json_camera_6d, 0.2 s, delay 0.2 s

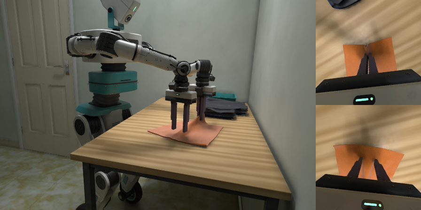R 95 101 921, -1 98 22, -79 -14 60, 46. L 216 64 1070, -1 97 22, 79 15 -59, 5. Base. Camera 1120, 2 -98 -22
{"right": {"position": [0.095, 0.101, 0.921], "rotation": [-0.615, 0.162, -0.772, -0.789, -0.143, 0.598], "gripper": 0.046}, "left": {"position": [0.216, 0.064, 1.070], "rotation": [0.611, -0.167, 0.774, 0.791, 0.146, -0.593], "gripper": 0.005}, "base": [0.000, 0.000, 0.000]}

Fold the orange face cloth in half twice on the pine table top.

{"right": {"position": [0.087, 0.111, 0.915], "rotation": [-0.614, 0.162, -0.772, -0.789, -0.143, 0.597], "gripper": 0.034}, "left": {"position": [0.216, 0.064, 1.070], "rotation": [0.611, -0.167, 0.774, 0.792, 0.148, -0.593], "gripper": 0.003}, "base": [0.000, 0.000, 0.000]}
